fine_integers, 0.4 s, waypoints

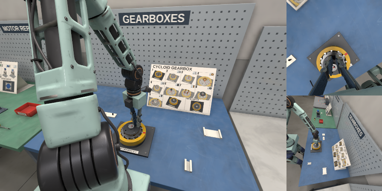R 389 40 100, 0 0 -100, -37 -93 0, 14. Base. Camera -72 -148 584, 80 25 -54, 28 -96 -3
38921,4035,9950,30841,-5839,17,1387,0,0,0

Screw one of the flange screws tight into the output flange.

39002,4009,9938,30839,-5855,16,0,-2,-13,0
